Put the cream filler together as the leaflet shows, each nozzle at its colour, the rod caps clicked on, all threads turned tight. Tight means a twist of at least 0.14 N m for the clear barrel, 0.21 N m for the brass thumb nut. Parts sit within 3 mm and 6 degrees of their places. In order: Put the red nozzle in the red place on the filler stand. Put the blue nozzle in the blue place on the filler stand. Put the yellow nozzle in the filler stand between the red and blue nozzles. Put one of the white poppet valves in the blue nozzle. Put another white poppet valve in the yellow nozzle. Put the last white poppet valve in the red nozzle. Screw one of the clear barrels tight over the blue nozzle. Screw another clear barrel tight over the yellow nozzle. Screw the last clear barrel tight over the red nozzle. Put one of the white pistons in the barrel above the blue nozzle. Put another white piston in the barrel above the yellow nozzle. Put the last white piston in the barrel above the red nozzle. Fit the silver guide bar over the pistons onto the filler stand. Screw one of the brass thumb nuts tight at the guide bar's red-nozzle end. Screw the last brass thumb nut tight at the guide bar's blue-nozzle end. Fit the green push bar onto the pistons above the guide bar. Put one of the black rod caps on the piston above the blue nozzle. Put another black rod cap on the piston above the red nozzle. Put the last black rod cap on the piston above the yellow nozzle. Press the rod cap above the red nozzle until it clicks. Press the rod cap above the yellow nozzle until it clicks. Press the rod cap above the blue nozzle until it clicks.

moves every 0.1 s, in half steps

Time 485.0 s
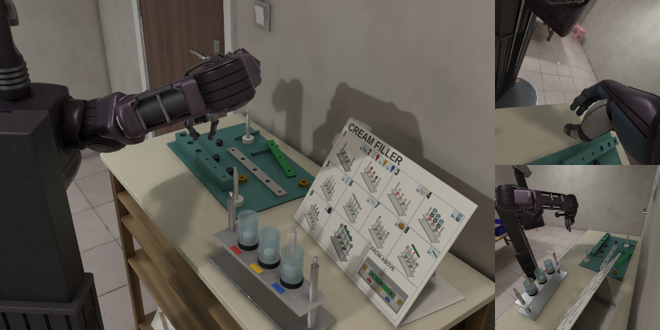C532 R474651526500600500402500520022t513522605i520557606m505556605r492533555l482533550e492591460

B505504502
B507505502
B515510504
B526517507
B535524510
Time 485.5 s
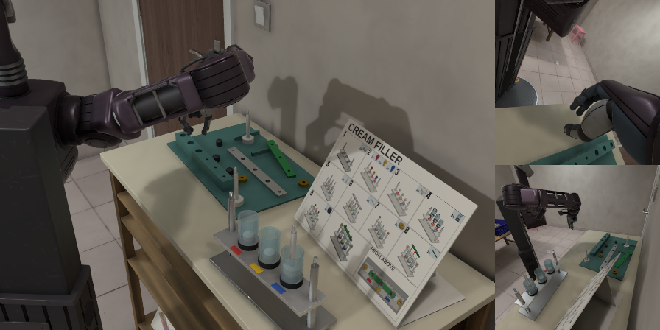C532 R468651535500600500402500518022t513522605i520557606m505556605r492533555l482533550e488591469

B543529512
B549533514
B553536515
B554537516
B555538516
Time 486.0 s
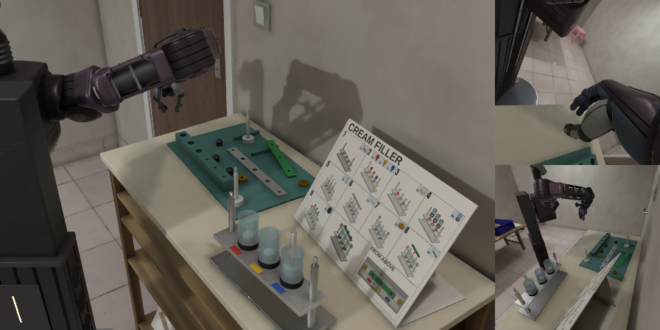C532 R447651568500600500401500512022t513522605i520557606m505556605r492533555l482533550e471591501

B555538516
B552536515
B547531513
B541528512
B533523510
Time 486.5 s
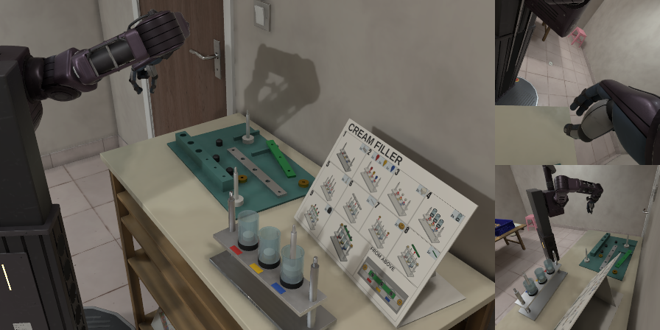C532 R426651598500600500400500507022t513522605i520557606m505556605r492533555l482533550e453591533

B525517507
B516510504
B507504502
hold
hold
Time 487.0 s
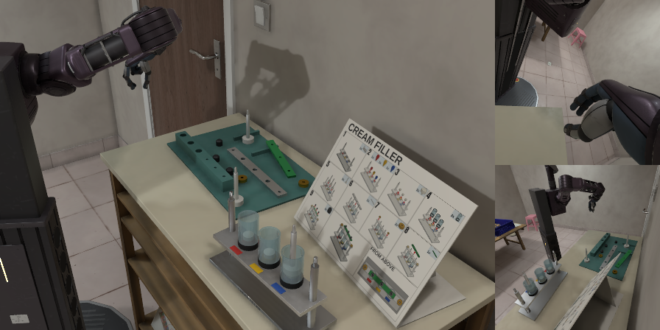C532 R422651604500600500400500506022t513522605i520557606m505556605r492533555l482533550e447591542

hold
hold
hold
hold
hold
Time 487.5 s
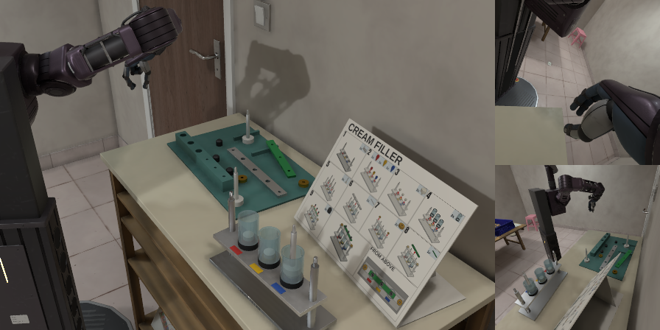C532 R421651604500600500400500506022t513522605i520557606m505556605r492533555l482533550e448591541

R537510467500476500500e492490493
R577520434500454500500e481470493
R601528414500442500500e469442510
R604532411499438498500e463420547
R602536411499438498500e464424573
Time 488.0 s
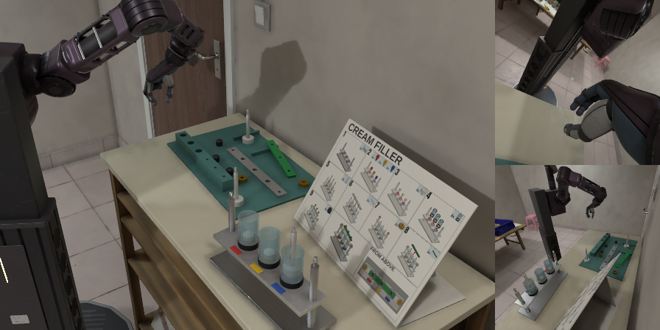C532 R442657587499600500406500467022t513522605i520557606m505556605r492533555l482533550e442581544

R601538414499438498500e478452575
R602538416499438498500e493480570
R604540412499438498500e503496567
R604542412499438498500e508508567
R602542411498438496500e516520552
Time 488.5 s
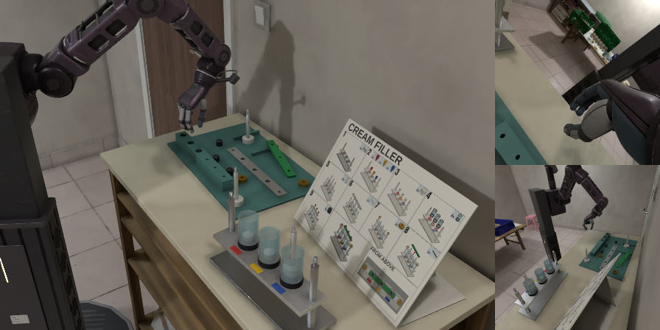C532 R467667566499600501434500425022t513522605i520557606m505556605r492533555l482533550e440576560

R602542411498438496500e524534522
R602542411499438498500e531544496
R601548414499440498500
R594548419499444498500
R561534446498462496500
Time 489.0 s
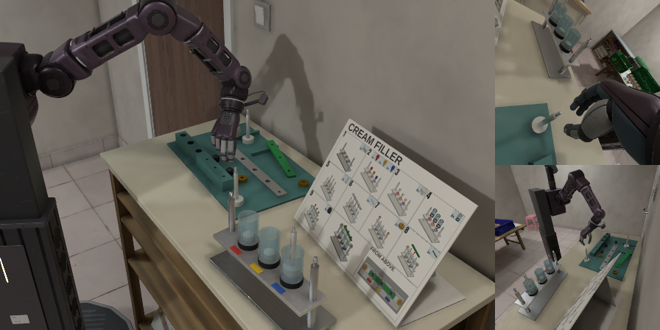C532 R491679545499600500477500403022t513522605i520557606m505556605r492533555l482533550e447586560

hold
hold
hold
hold
R500500500500500500500
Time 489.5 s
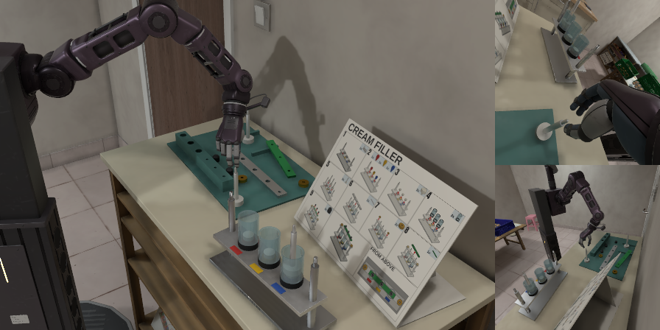C532 R492679544500600500480500402022t513522605i520557606m505556605r492533555l482533550e448588560

R498504501
R496524500
R496546500
R497558499
R498558501t500501500i500499500
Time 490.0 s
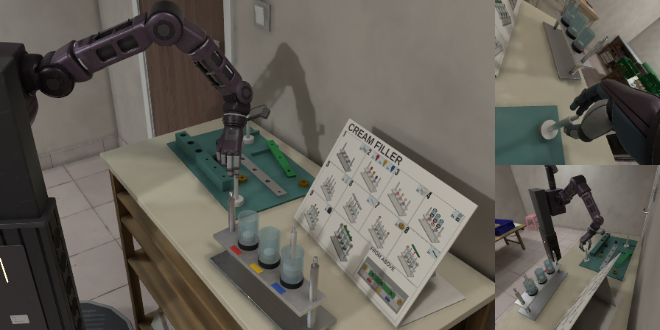C532 R492688543500600500480500402022t513522605i520557606m505556605r492533555l482533550e451593561

R498542501t500505499i499496499m500498500r500501499
R496526502t500502500i500497500r500501500
R496510502t500504499i500497499
Rt500499500i500501500m500501500
Rt499500500i499500500m500499500
Rt499502500i500497500m500496500
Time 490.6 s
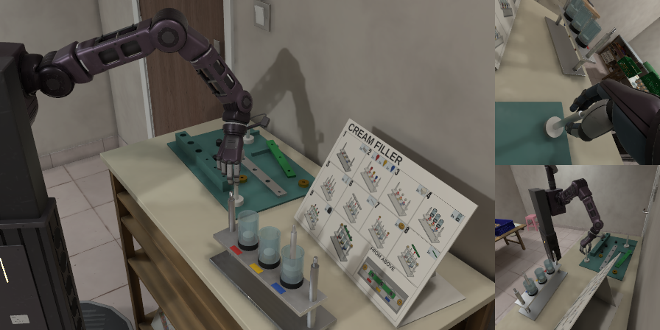C532 R492693544500600500480500402017t513525604i520554605m505555605r492534555l482533550e453598562

Ri500496500
Rt500504500i500496500m500495500
Ri500496500m500495500
Rt500503500i500496500m500495500
Rt500502500i500495500m500495500
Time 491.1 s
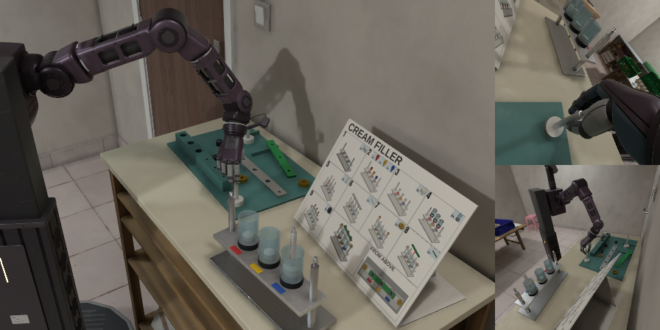C532 R492693544500600500480500402008t512528604i520549605m505548605r492534555l482533550e453598562

Rt500499500i500495500m500500499
Rt501504499i500499499m500498499
R498500501t501507498i499499499r500500498l501500498
Rt501506498i499501499
Rt500505499i499499499r500500498
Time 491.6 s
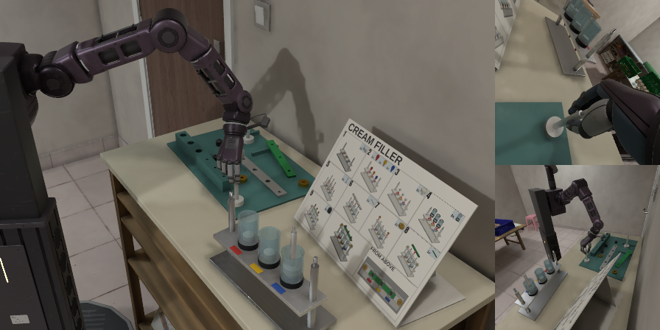C532 R492693544500600500480500402006t513529604i520548605m505547605r492534553l482533548e453598562

Ri500497499m500497499r500500498l500500498
hold
hold
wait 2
R498498501
hold
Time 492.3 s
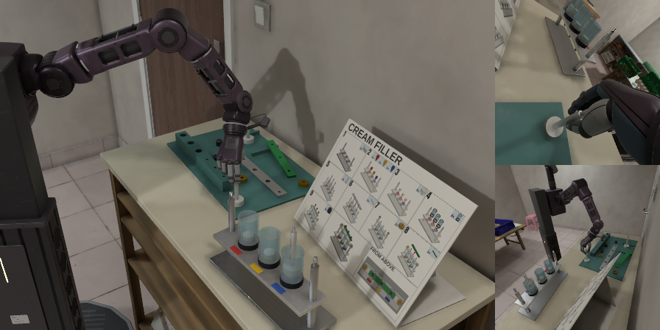C532 R492693544500600500480500402006t513529604i520547605m506547605r492534552l482533547e453598562

Rr499501499l500501499
Rt500505499
R498498501
Rr500500499
R502476490500496500500t500506498
R504434471500490500500
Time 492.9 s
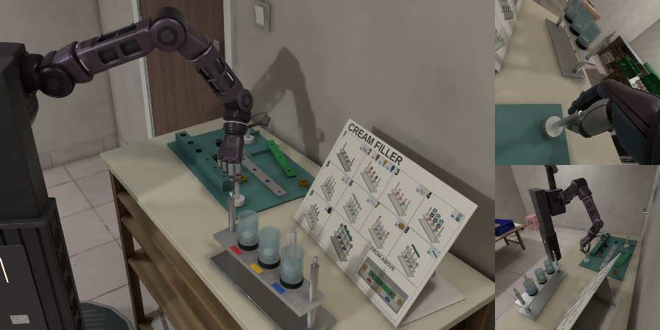C532 R493691542500600500482500402006t513529605i520547605m506547606r492535550l482534546e452597561

R510404446500482500500
R516400422500476500500
R520412404500470500500
R521424397500466500500
R522428394500466500500
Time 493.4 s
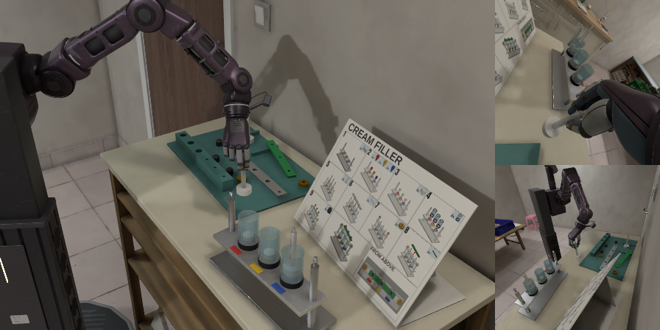C532 R498669521500600501506501400006t513529604i520547605m506547606r492535550l482534546e444582551

R524430393499464498500
R524432393499464498500
R522436389497464499500
R523438387497462499500
R525444386499462498500
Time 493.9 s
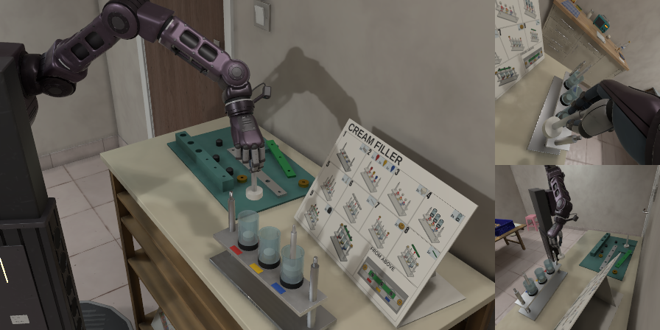C532 R505653493500600501536501407005t513529604i520547605m506547606r492535550l482534546e436579531

R526450383500460500500
R527458381498460501500
R527482385497462499500
R523518396497466499500
R516534426499474498500
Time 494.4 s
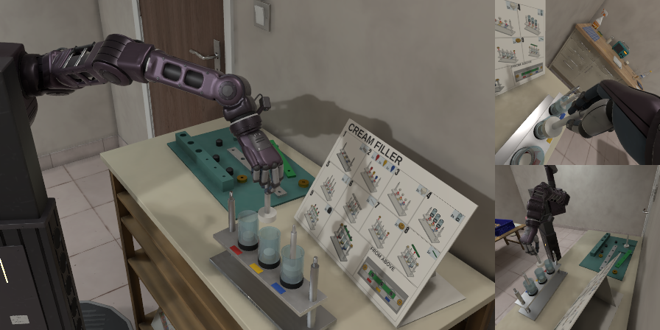C532 R511650465499600501563501422005t513529604i520547605m506547606r492535550l482534546e433597511

R508524465
hold
hold
hold
hold
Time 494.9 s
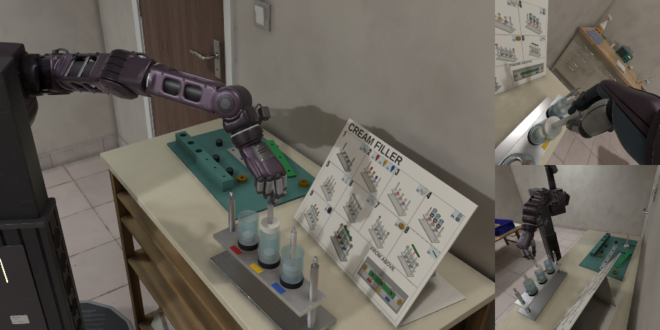C532 R512651462500600500565500424005t513529604i520547605m506547606r492535550l482534546e435605509

hold
hold
R496496506
hold
hold
hold
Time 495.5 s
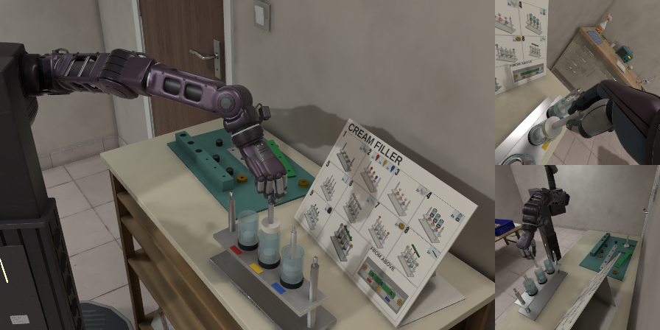C532 R513651462500600500565500424005t513529604i520547605m506547606r492535550l482534546e435605509

R495512503
R495524503
R495528503
R495524503
R495514503
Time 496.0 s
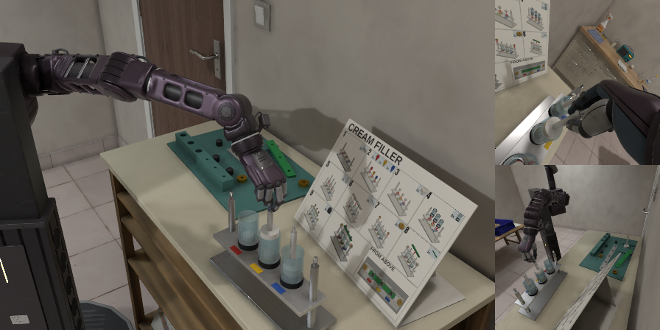C532 R512656462500600500565500424005t513529604i520547605m506547606r492535550l482534546e435606508

hold
hold
hold
hold
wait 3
R496518506m499496498l500500499
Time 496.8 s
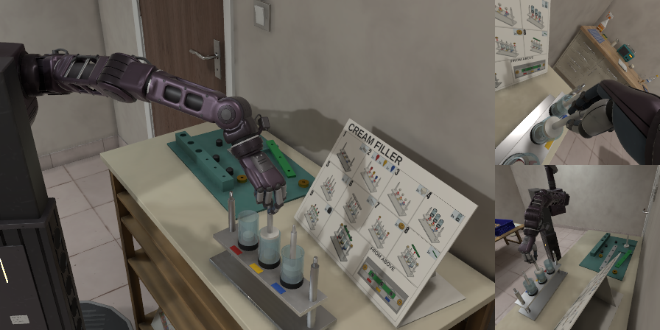C532 R512657462500600500565500424005t513529604i520547605m506547606r492535550l482534546e435606508

R496538506
R496546506
R497540504
R497526504
R496512502t500504499i499498500m500498499
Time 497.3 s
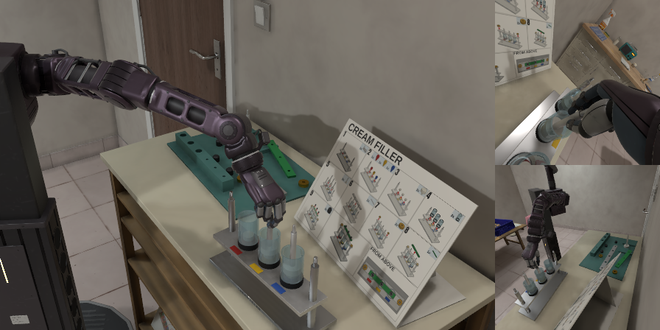C532 R512667462500600501565500424005t513529604i520547605m505547605r492535550l482534545e435610507

Rt500501500i500499500m500499500
Rt500499500i500501500m500501500
Rt500497500i500503500m500503500
R497500504t500495500i500506500m500506500
Rt500493500i500509500m500509500r500500502l500500501
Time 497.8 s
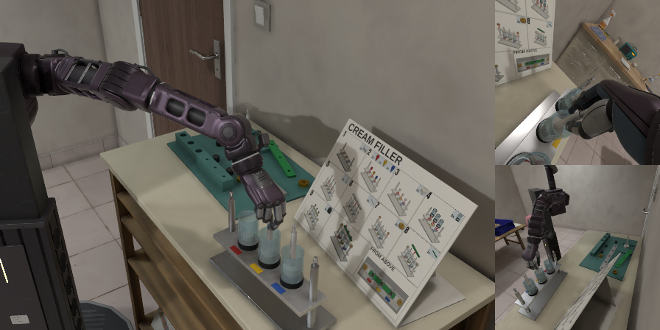C532 R512667462500600501565500424011t513526605i520550605m505550605r492535550l482534545e435611507

Rt500495500i500506500r500499504l500500502
Rt500498500l501499504
hold
Rr500500502
R497490504l500500501
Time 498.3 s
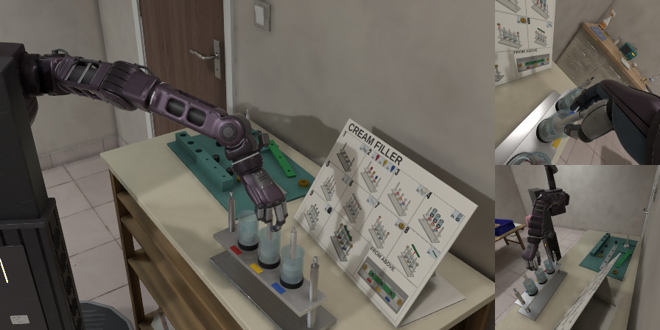C532 R512667463500600500565500424022t513522605i520556605m505557605r492534554l482533549e435611507

R495444504l500500501
R495394507498498501500
R491376528498496501500
R493392559500490500500
R495432600502484499500e478394542
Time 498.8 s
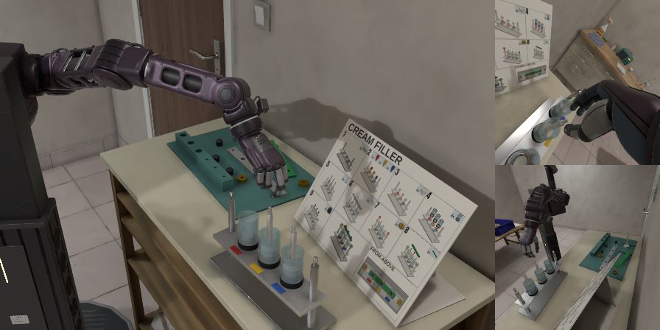C532 R512646467500600500568500426022t513522605i520556605m505557605r492534555l482533550e432597510

R492470626502480499500e485386570
R485500640500480500500e492398586
R485510645500480500500e496424584
R485518645502478499500e500444578
R487520644502478499500
